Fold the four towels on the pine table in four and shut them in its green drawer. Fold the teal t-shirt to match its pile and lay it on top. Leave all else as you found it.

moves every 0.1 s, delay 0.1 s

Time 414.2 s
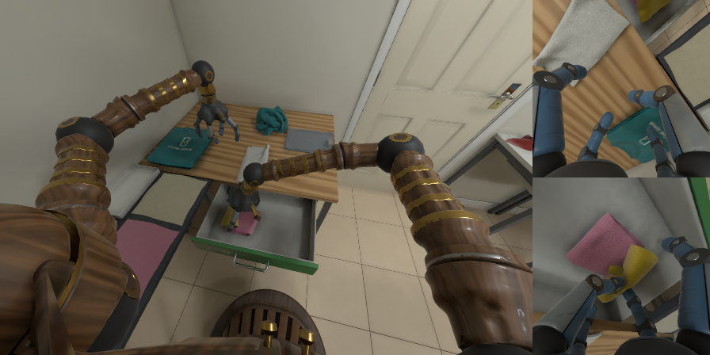C549 R467680356466594509410465525002t500495676i602500679m496517680r412500679e589580336 L440631429500600500484500401045t500530679i590500679m500466679r409500679e379571345 E511549

R516513495502500506500
R516512496502500506500
R515512496501500506500
R515513496501500506500e522514488
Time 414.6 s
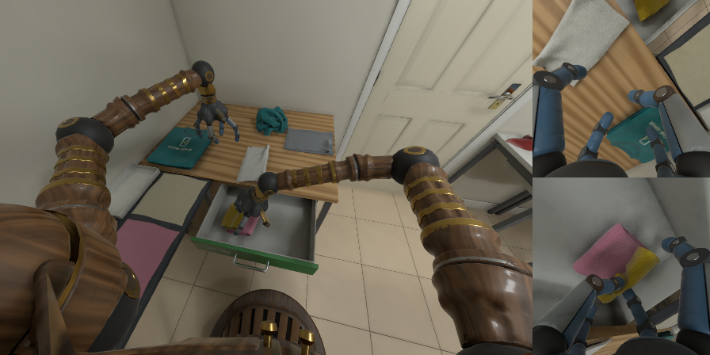C549 R473685354458590511413456524002t500495676i602500679m497517680r412500679e600587331 L440631429500600500484500401045t500530679i590500679m500466679r409500679e379571345 E511549

R514513496502500506500
R515513496502500505500t500504497
R515513496501500505500
R514513496501500504500
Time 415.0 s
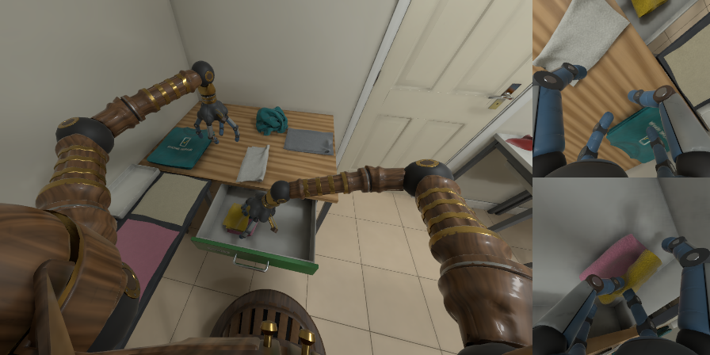C549 R479691353451586513417449523002t500495676i602500679m497517680r412500679e610594325 L440631429500600500484500401045t500530679i590500679m500466679r409500679e379571345 E511549

R511511496501500503500
R508507497501500502500
R504503498
hold
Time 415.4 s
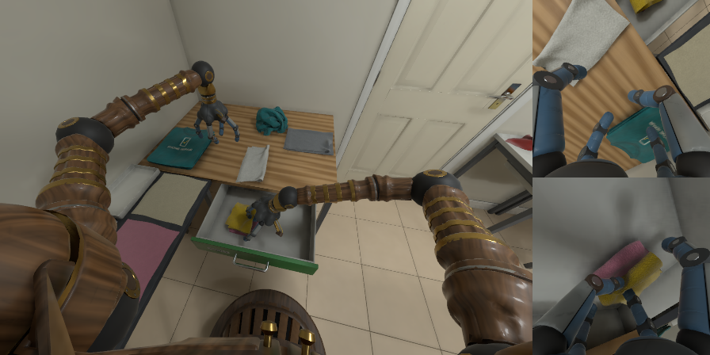C549 R482695352448584514419446523002t500495676i602500679m497517680r412500679e614597321 L440631429500600500484500401045t500530679i590500679m500466679r409500679e378571345 E511549

hold
hold
Rt500495500m503503500
hold
Rm503503500
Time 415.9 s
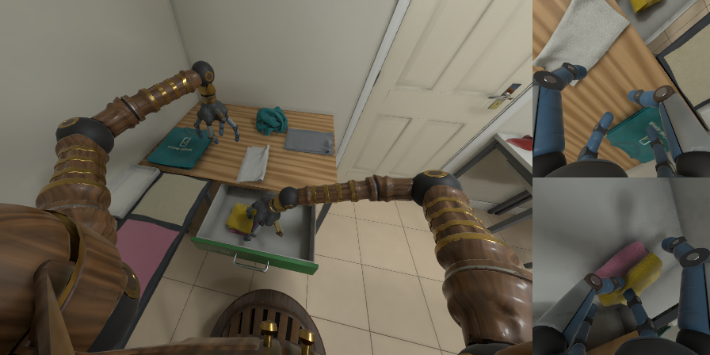C549 R482695352448584514419446523008t500491676i602500679m498518680r412500679e614597321 L440631429500600500484500401045t500530679i590500679m500466679r409500679e379571345 E511549

Rt500495500m502503500
Rt500495500m501503500
Rt500495500m500503500
Rt500495500m500503500
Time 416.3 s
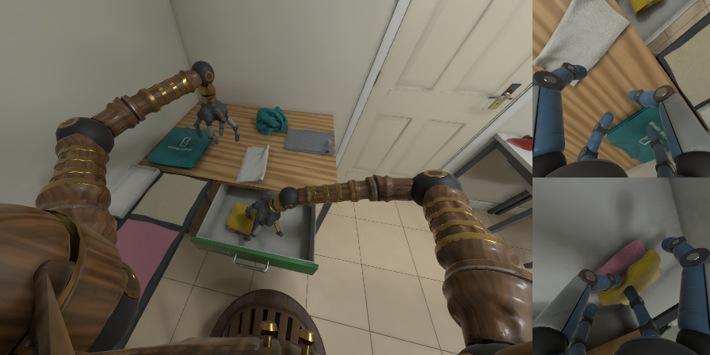C549 R482695352448584514419446523016t500485676i602500679m500521680r412500679e614597321 L440631429500600500484500401045t500530679i590500679m500466679r409500679e379571345 E511549

Rt500494500m500503500
Rt500493501m500503500
Rt500492502m500503500
Rt500491503m500503500
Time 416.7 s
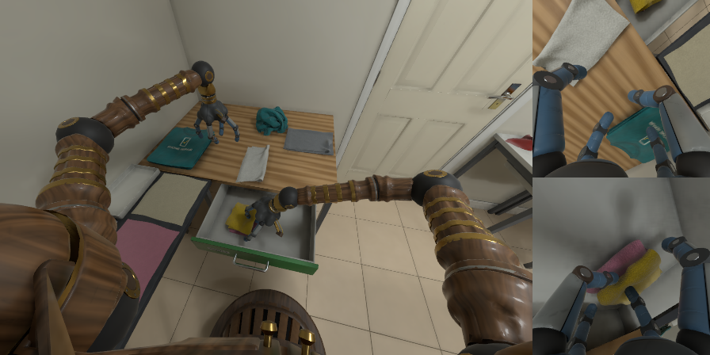C549 R482695352448584514419446523027t500478676i602500679m500525680r412500679e614597321 L440631429500600500484500401045t500530679i590500679m500466679r409500679e379571345 E511549

Rt500493502m500503500
Rm500503500
Rm500503500
Rm500503500
Rm500503500
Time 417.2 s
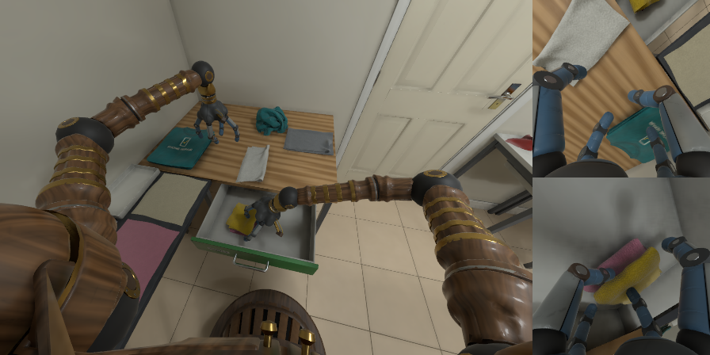C549 R482695352448584514419446523038t500471678i602500679m500529680r412500679e614597321 L440631429500600500484500401045t500530679i590500679m500466679r409500679e379571345 E511549

Rm500503500
R502498499m500503500
R504495498m500503500
R506490498m500503500
R507486497m500503500e507487500
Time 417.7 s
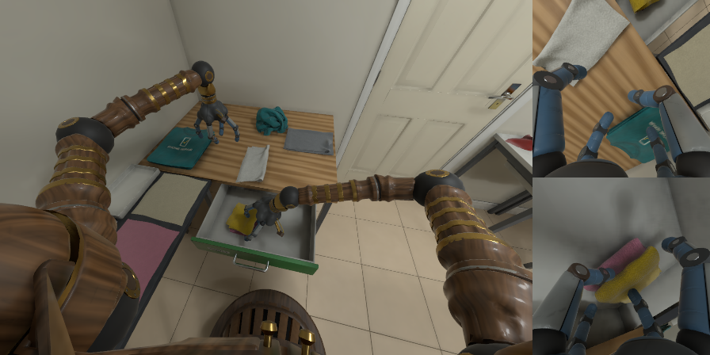C549 R484693352448584514419446523042t500471678i602500679m500533680r412500679e615596321 L440631429500600500484500401045t500530679i590500679m500466679r409500679e379571345 E511549

R508482497500500499500m500502499e505481503
R508478497499499497500
R508473498498498493500
R508469498497498489500
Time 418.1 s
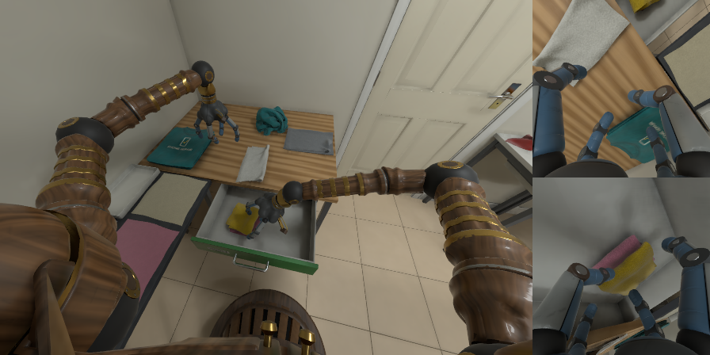C549 R487684351452587513416451523044t500471678i602500679m500534679r412500679e616585323 L440631429500600500484500401045t500530679i590500679m500466679r409500679e378571345 E511549

R508467499497498486500
R510466500496498486500e479450516
R514467503496498487500e483455511 Le504500503
R518470507497498489500e490464505
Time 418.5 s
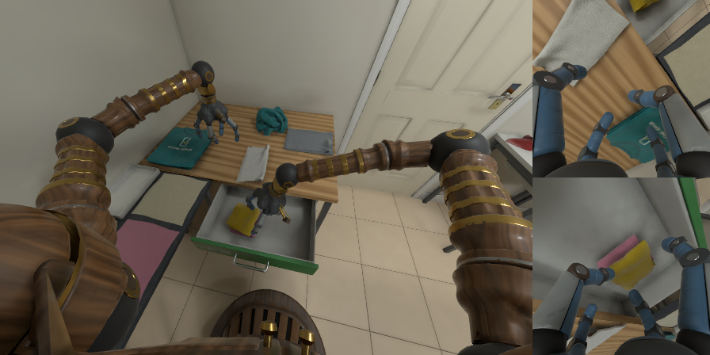C549 R493670352470595507407469522044t500471678i602500679m500535679r412500679e610564329 L440631429500600500484500401045t500530679i590500679m500466679r409500679e379571345 E511549

R523474511498498490500
R528477515498498492500
R530479517498499493500
R532480519498499492500
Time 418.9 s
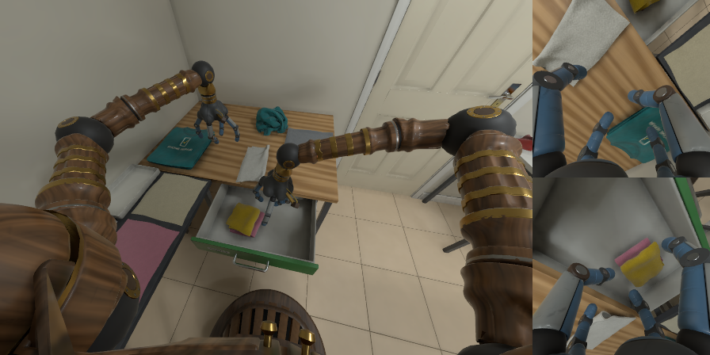C549 R505660358482598504404481521044t500471678i602500679m500535679r412500679e611553327 L440631429500600500484500401045t500530679i590500679m500466679r409500679e379570345 E511549

R531480519498499492500e503481496
R531480519499499493500e504481495
R532481519499499493500e502485496
R531481518499499492500e501488497
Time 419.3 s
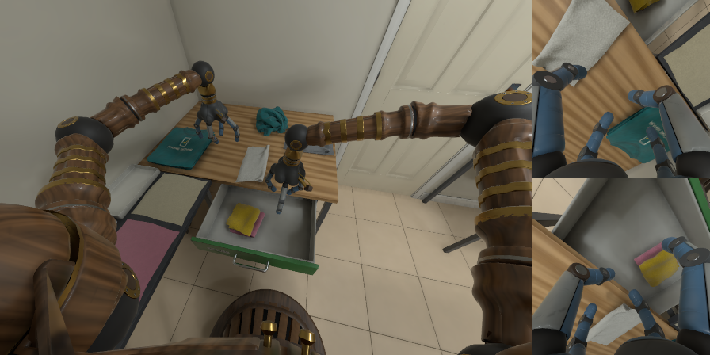C549 R519652366492600501402492519044t500471678i602500679m500535679r412500679e614545325 L440631429500600500484500401045t500530679i590500679m500466679r409500679e378571345 E511549

R527483515499500493500e499489498
R520487511499500495500e498491499
R512493506
R505497502
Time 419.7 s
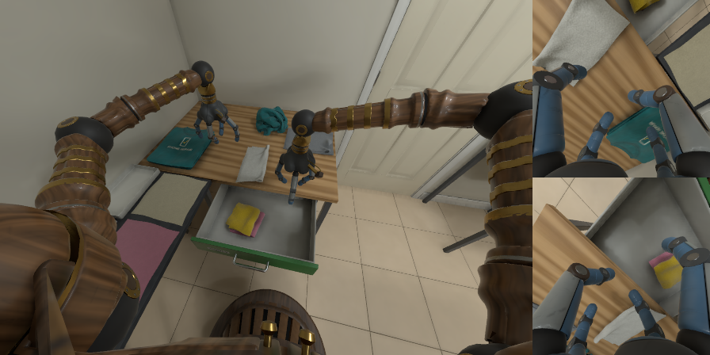C549 R528646372500600500402500519044t500471678i602500679m500535679r412500679e614540323 L440631429500600500484500401045t500530679i590500679m500466679r409500679e378570345 E511549

hold
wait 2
Rt500494500i497500500m500503500r495500500
Ri492500502r492500499
Rt500493500i492500502m500502500r492500499
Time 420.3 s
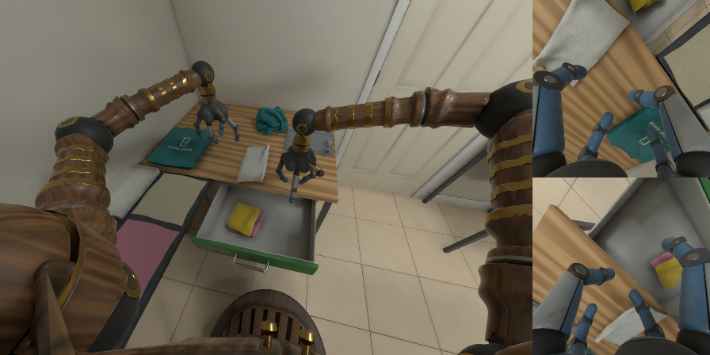C549 R528646372500600500402500519048t500468678i601500679m500536679r410500679e614540323 L440631429500600500484500401045t500530679i590500679m500466679r409500679e378570345 E511549

Ri497500502r492500498
Ri492500502r492500498
Ri492500501r492500498
Ri492500501r492500498
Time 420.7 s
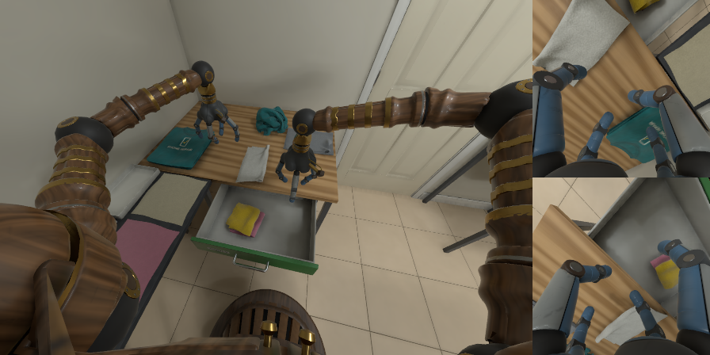C549 R528646372500600500402500519055t500463678i593500681m500537679r400500677e614540323 L440631429500600500484500401045t500530679i590500679m500466679r409500679e378570345 E511549

Ri492500501r492500498
Ri492500501r492500497
Ri492500501r492500497
Ri492500501r492500497
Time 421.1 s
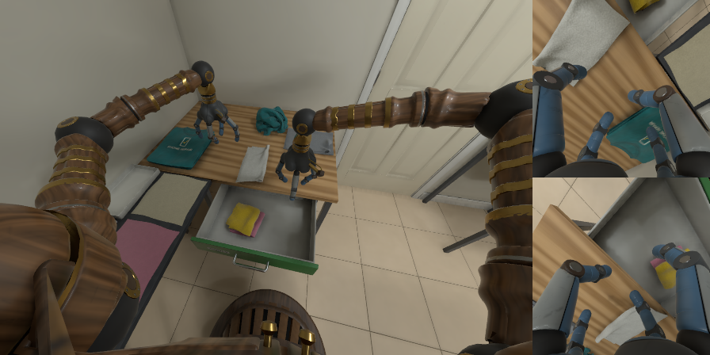C549 R528646372500600500402500519055t500463678i583500682m500537679r391500675e614540323 L440631429500600500484500401045t500530679i590500679m500466679r409500679e378570345 E511549

Ri492500500r492500497
R501499500i492500500r492500497
R504499506501500500500i492500500r492500497
R507499514503500499500i492500500r492500496
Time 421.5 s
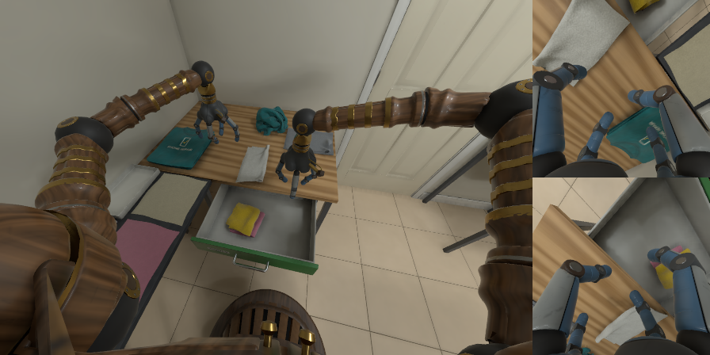C549 R528646372500600500402500519055t500463678i574500683m500537679r382500671e614541323 L440631429500600500484500401045t500530679i590500679m500466679r409500679e378570345 E511549

R511499523505500499500i492500500r492500496
R513500530506500499500i492500500r492500496e497501502
R514500532507500499500i492500499r494500497
R514499532507500499500i492500499r495500497
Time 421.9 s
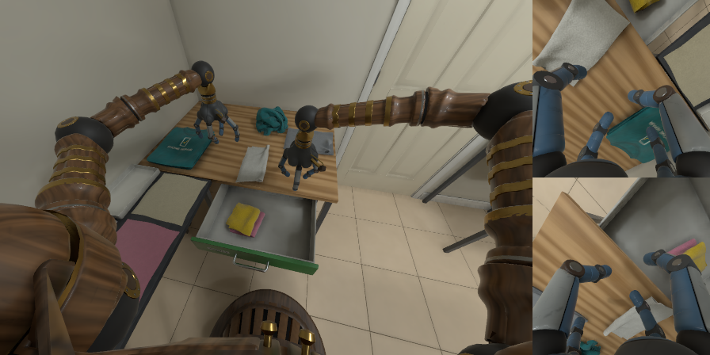C549 R533646384502600507402500519055t500463678i564500683m500537679r372500667e614541324 L440631429500600500484500401045t500530679i590500679m500466679r409500679e378570345 E511549

R515499532507500499500i492500499r496500498
R515499533507500498500i492500499e496504503
R515499532507500498500i492500499r497500499e495502503
R514499532508500499500i492500499r497500499e496504503
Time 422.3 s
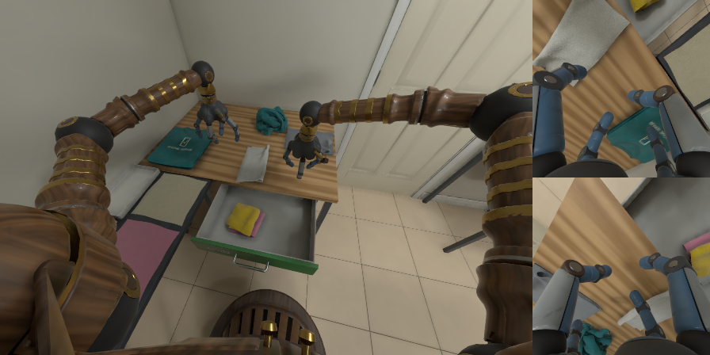C549 R539646399504599516402501519055t500463678i555500681m500537679r367500664e613542324 L440631429500600500484500401045t500530679i590500679m500466679r409500679e378570345 E511549

R514499532508500499500i492500498r497500499e497506503
R515499532508500499500i492500498r497500498e496507504
R514500532507500499500i492500498r497500498e495510505
R514500532507500499500i492500498r497500498e494509505
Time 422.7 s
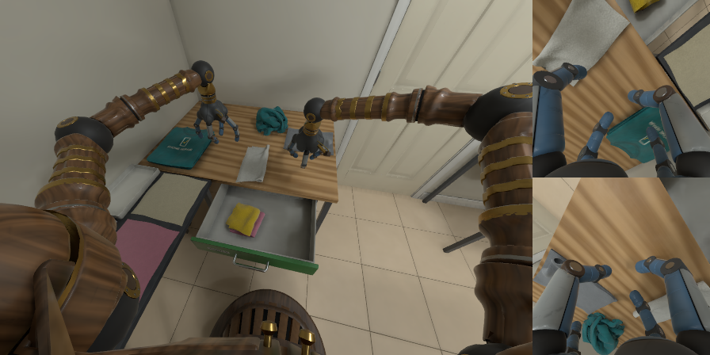C549 R546646414505596526402500519055t500463678i546500679m500537679r364500663e612544325 L440631429500600500484500401045t500530679i590500679m500466679r409500679e378570345 E511549

R513500531508500499500i492500498
R513501530508500499500i492500497r498500499
R512504528507500499500i493500497r498500499
R510506526506500499500i493500497
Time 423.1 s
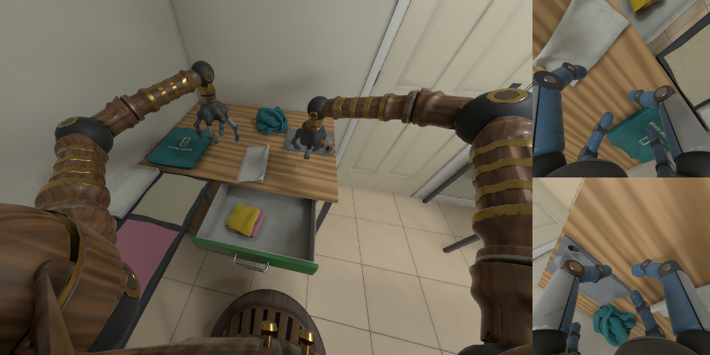C549 R551647428507593535402500519055t500463678i536500677m500537679r361500661e610548327 L440631429500600500484500401045t500530679i590500679m500466679r409500679e378570345 E511549

R508508523506500499500i493500497e489513508
R508509522506500499500i493500497e489511507
R507510521506500499500i493500497
R507511520506500499500i493500497
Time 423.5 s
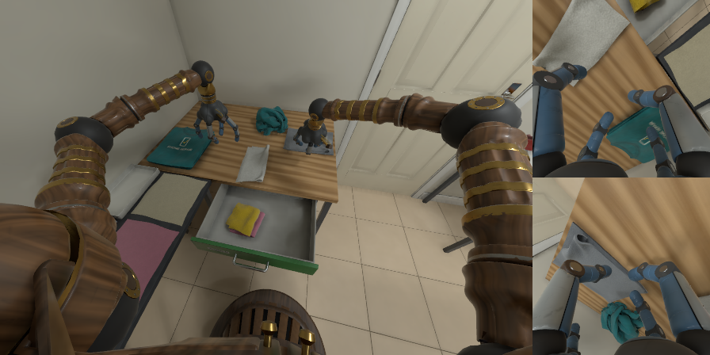C549 R555651440508590542402500519055t500463678i528500673m500537679r360500661e607553329 L440631429500600500484500401045t500530679i590500679m500466679r409500679e378570344 E511549

R507511521506500499500i493500496
R508510521505500499500i493500496
R507511520505500499500i493500496
R506510521506500499500i493500496e486518507
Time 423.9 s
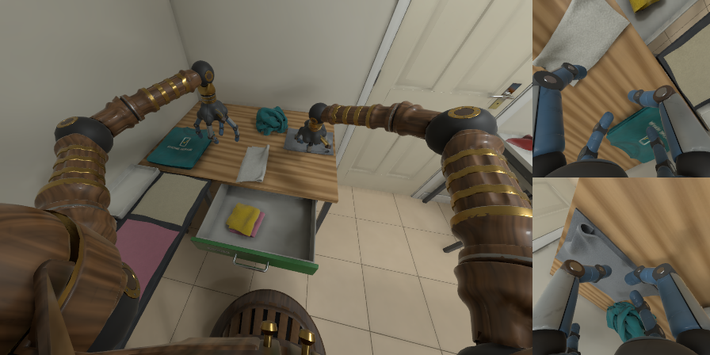C549 R559655450510587548402501519055t500463678i520500669m500537679r360500661e603560331 L440631429500600500484500401045t500530679i590500679m500466679r409500679e378570344 E511549

R506511521506500500500i494500496e484517508
R507510520506500500500i494500496
R506509515505500499500i494500496
R505505511i494500496
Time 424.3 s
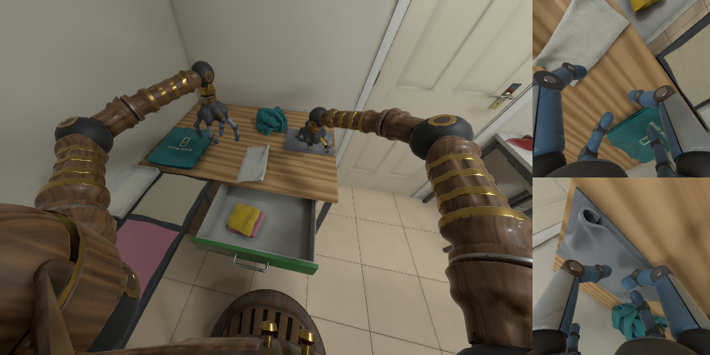C549 R562661459511583554402500519055t500463678i513500664m500537679r360500661e599565333 L440631429500600500484500401045t500530679i590500679m500466679r409500679e378570344 E511549

R502501505502500500500i494500495
R500500500i494500495
Ri494500495
Ri494500495
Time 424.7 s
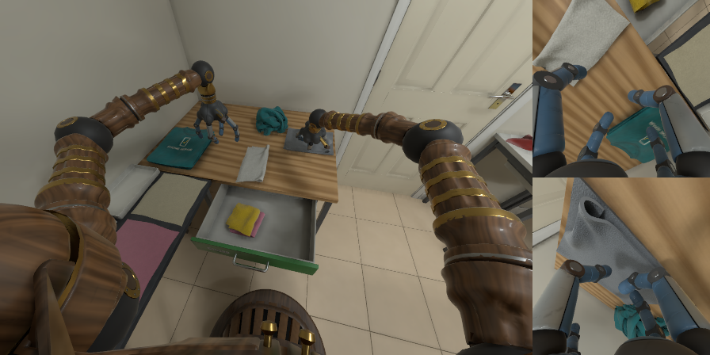C549 R562661462511582556402500519055t500463678i505500659m500537679r360500661e598566334 L440631429500600500484500401045t500530679i590500679m500466679r409500679e378570344 E511549

Ri495500495
Ri495500495
Ri495500495
R500500498i495500495
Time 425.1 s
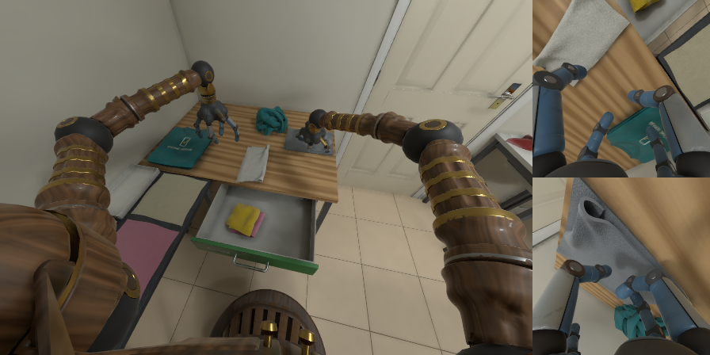C549 R562662462511582556402500519055t500463678i499500653m500537679r360500661e598566334 L440631429500600500484500401045t500530679i590500679m500466679r409500679e378570344 E511549

R500502498i495500495
R500504499i495500495
R501505499i495500494
R501505499i496500494
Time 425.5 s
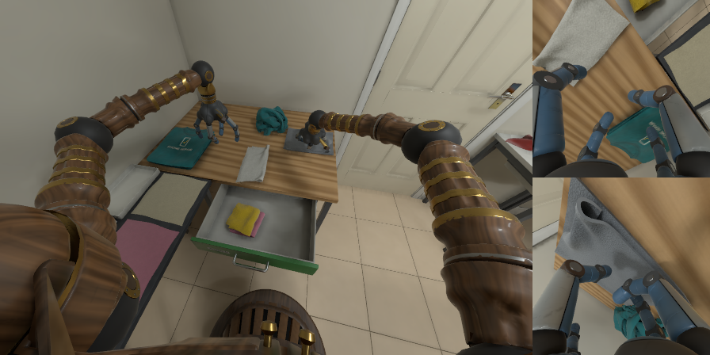C549 R562663462511582556402500519055t500463678i493500647m500537679r360500661e597568334 L440631429500600500484500401045t500530679i590500679m500466679r409500679e378570344 E511549

R501505498i496500494
R500505498i496500494
R501505498i496500494
R501506498i496500494
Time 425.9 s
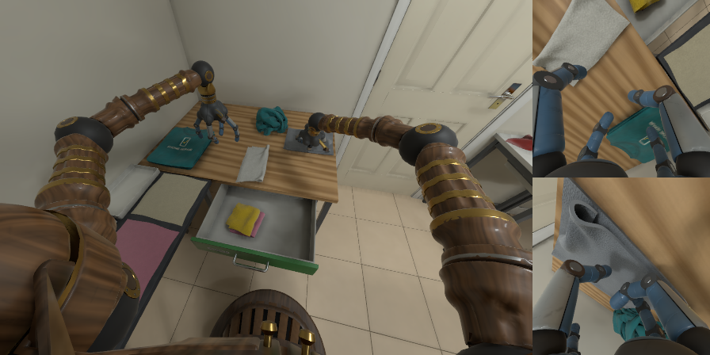C549 R562666462511582556402500519055t500463678i489500640m500537679r360500661e597570334 L440631429500600500484500401045t500530679i590500679m500466679r409500679e378570344 E511549

R501506499i496500494
R500505499i496500494
R500504499i497500494
R500504498i497500494
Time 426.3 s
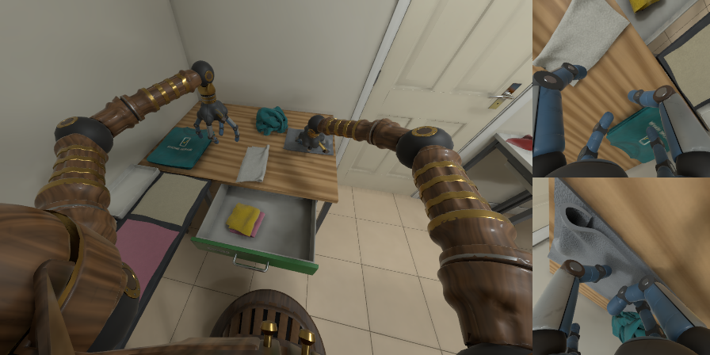C549 R562669462511582556402500519055t500463678i484500633m500537679r360500661e596572334 L440631429500600500484500401045t500530679i590500679m500466679r409500679e378570344 E511549

R501503498i497500494
R501502498i497500494
Ri497500494
Ri497500494
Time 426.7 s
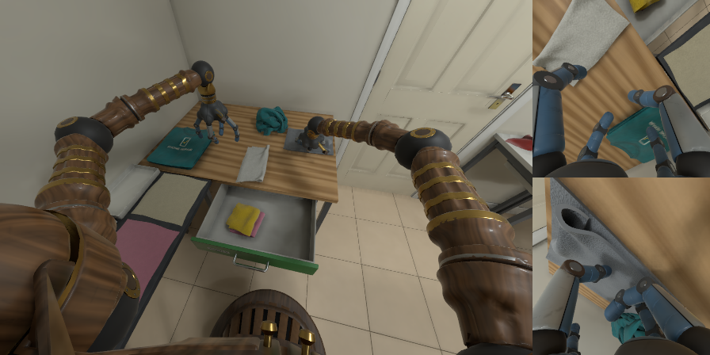C549 R562670462511582556402500519054t500463678i481500626m499537678r360500661e596572334 L440631429500600500484500401045t500530679i590500679m500466679r409500679e378570345 E511549

Ri498500494
Ri498500494
R500502494i498500495
R498502488499501500500i497500496e500497499
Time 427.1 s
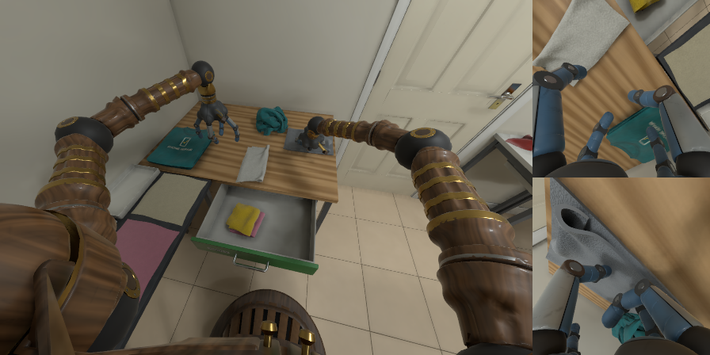C549 R562670462511582556402500518054t500463678i478500619m499537678r360500661e597572334 L440631429500600500484500401045t500530679i590500679m500466679r409500679e378570345 E511549

R497501481498501501500i497500497
R495501477497500501500i497500497
R495501475
R495501475497500501500i499500498
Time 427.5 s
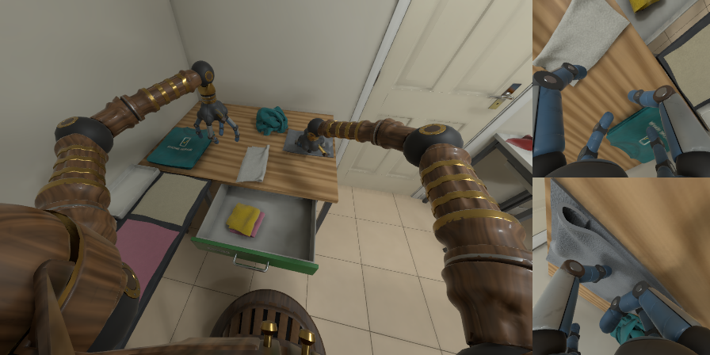C549 R560670455511583555402500519054t500463678i475500615m498537678r360500661e602568332 L440631429500600500484500401045t500530679i590500679m500466679r409500679e378570345 E511549

R495501475496500501500e507496497
R495501475e505493499
R495501475497500500500e506495497
R495501475496500501500e507499497
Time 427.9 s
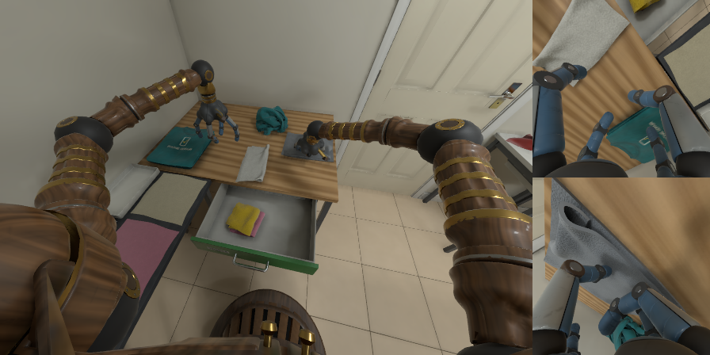C549 R558669444510585552402500519054t500463678i474500614m498537678r360500661e606563330 L440630429500600500484500401045t500530679i590500679m500466679r409500679e378570345 E511549

R495502474
R495502475497500501500
R495501475497500500500
R495501475496500500500e503496498
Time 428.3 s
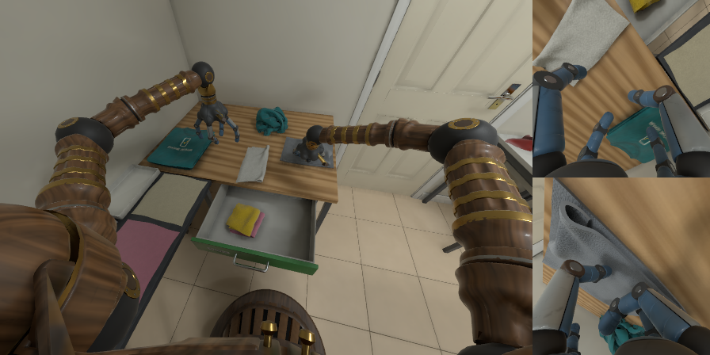C549 R555670434509587549402500519054t500463678i474500614m498537678r360500661e610562328 L440632429500600500484500401045t500530679i590500679m500466679r409500679e378571345 E511549

R495502475496500501500e503495498
R495501475e504497498
R495501474497500501500e504498498
R495502474497500501500
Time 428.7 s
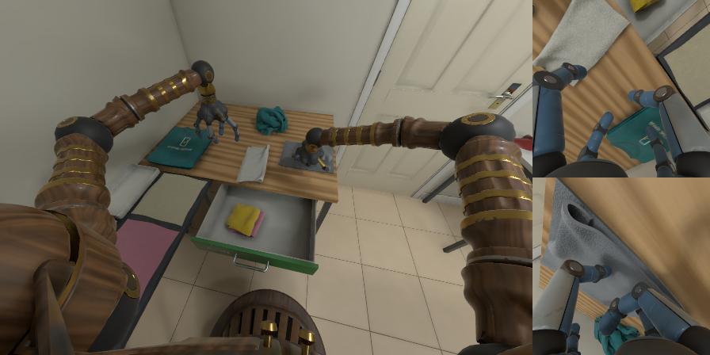C549 R553670424509588546402500519054t500463678i474500614m498537678r360500661e613558326 L440631429500600500484500401045t500530679i590500679m500466679r409500679e378571345 E511549

R495502475497500501500
R495501475496500500500
R495501475496500500500
R495502475497500501500e503498498
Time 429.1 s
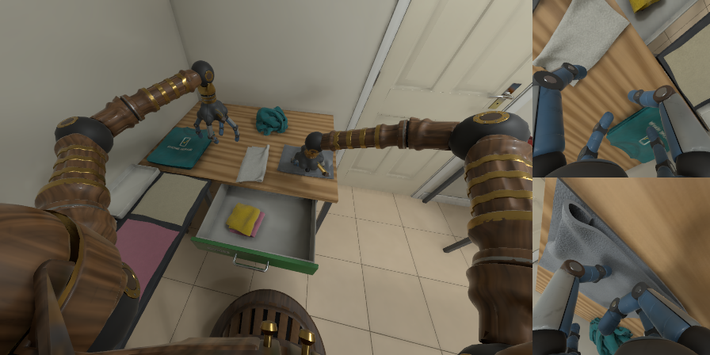C549 R550669414509590543402501519054t500463678i474500614m498537678r360500661e616556325 L440631429500600500484500401045t500530679i590500679m500466679r409500679e378570345 E511549

R496502475497500501500e503497498
R495501475497500501500e502500499
R495501475497500501500e502501499
R495502476497500501500e501499499
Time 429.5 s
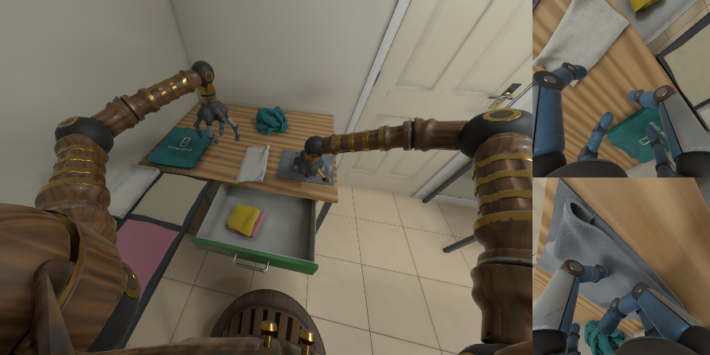C549 R548670404508591540402500519054t500463678i474500614m498537678r360500661e618554323 L440631429500600500484500401045t500530679i590500679m500466679r409500679e378571345 E511549

R496502480497501500500
R498501484
R499502490498500500500
hold
